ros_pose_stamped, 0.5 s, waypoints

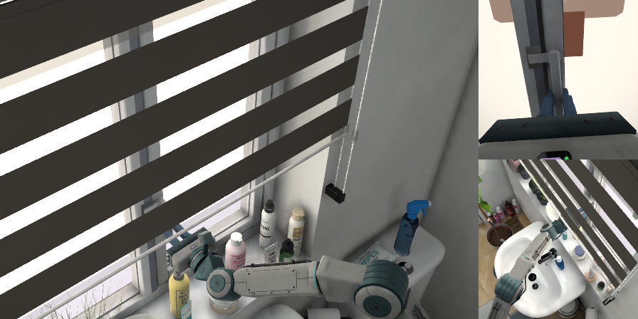R 794 255 1189, 100 0 1, -1 -100 4, 16. Camera -109 863 2399, 54 -50 -67, -65 -76 4
pose: {position: {x: 0.7943, y: 0.2554, z: 1.1895}, orientation: {x: 0.704, y: 0.013, z: 0.710, w: 0.016}}
gripper: {position: 0.0156}

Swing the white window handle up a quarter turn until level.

pose: {position: {x: 0.7936, y: 0.2221, z: 1.1997}, orientation: {x: 0.677, y: 0.195, z: 0.682, w: 0.195}}
gripper: {position: 0.0005}
